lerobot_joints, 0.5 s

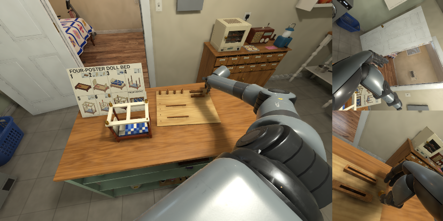R joints 20 71 -37 62 55 -37 44, 556 -685 57, 0 0 -100, 78 -62 0, 32, tips 17 22 123, 26 71 124, 6 71 125, -13 40 67. L joints -35 98 84 137 -103 52 -14, 432 152 630, 67 -73 13, -71 -59 39, 96, tips 17 13 122, 29 -106 123, 6 -107 125, -18 -107 121. Torso joints 748. Base. Head -33 50. Camera 116 -43 659, 54 -35 -76, -54 -84 0
{"right_j1.pos": 20.1, "right_j2.pos": 70.9, "right_j3.pos": -36.7, "right_j4.pos": 62.0, "right_j5.pos": 55.1, "right_j6.pos": -37.0, "right_j7.pos": 43.9, "right_grip.pos": 33, "right_thumb_x.pos": 16.6, "right_thumb_y.pos": 22.5, "right_thumb_z.pos": 123.2, "right_index_x.pos": 25.7, "right_index_y.pos": 70.7, "right_index_z.pos": 124.2, "right_middle_x.pos": 5.6, "right_middle_y.pos": 71.4, "right_middle_z.pos": 124.9, "right_ring_x.pos": -13.1, "right_ring_y.pos": 40.5, "right_ring_z.pos": 66.5, "left_j1.pos": -34.9, "left_j2.pos": 98.2, "left_j3.pos": 83.8, "left_j4.pos": 137.1, "left_j5.pos": -102.9, "left_j6.pos": 52.2, "left_j7.pos": -14.0, "left_grip.pos": 100, "left_thumb_x.pos": 16.8, "left_thumb_y.pos": 12.6, "left_thumb_z.pos": 122.0, "left_index_x.pos": 29.1, "left_index_y.pos": -106.0, "left_index_z.pos": 123.5, "left_middle_x.pos": 5.6, "left_middle_y.pos": -106.9, "left_middle_z.pos": 124.6, "left_ring_x.pos": -18.0, "left_ring_y.pos": -107.0, "left_ring_z.pos": 121.0, "t1.pos": 748.5, "forward.pos": 0.0, "left.pos": 0.0, "turn_left.pos": 0.0, "pan.pos": -32.8, "tilt.pos": 49.8}

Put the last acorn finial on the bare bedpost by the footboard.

{"right_j1.pos": 19.9, "right_j2.pos": 70.3, "right_j3.pos": -36.9, "right_j4.pos": 61.3, "right_j5.pos": 54.3, "right_j6.pos": -36.3, "right_j7.pos": 44.0, "right_grip.pos": 28, "right_thumb_x.pos": 16.6, "right_thumb_y.pos": 26.5, "right_thumb_z.pos": 123.3, "right_index_x.pos": 25.7, "right_index_y.pos": 68.7, "right_index_z.pos": 124.2, "right_middle_x.pos": 5.6, "right_middle_y.pos": 66.9, "right_middle_z.pos": 123.9, "right_ring_x.pos": -13.2, "right_ring_y.pos": 40.5, "right_ring_z.pos": 65.9, "left_j1.pos": -34.9, "left_j2.pos": 98.2, "left_j3.pos": 83.8, "left_j4.pos": 137.1, "left_j5.pos": -102.9, "left_j6.pos": 52.2, "left_j7.pos": -14.0, "left_grip.pos": 100, "left_thumb_x.pos": 16.8, "left_thumb_y.pos": 12.6, "left_thumb_z.pos": 122.0, "left_index_x.pos": 29.1, "left_index_y.pos": -106.0, "left_index_z.pos": 123.5, "left_middle_x.pos": 5.6, "left_middle_y.pos": -106.9, "left_middle_z.pos": 124.6, "left_ring_x.pos": -18.0, "left_ring_y.pos": -107.0, "left_ring_z.pos": 121.0, "t1.pos": 748.4, "forward.pos": 0.0, "left.pos": 0.0, "turn_left.pos": 0.0, "pan.pos": -32.6, "tilt.pos": 49.7}
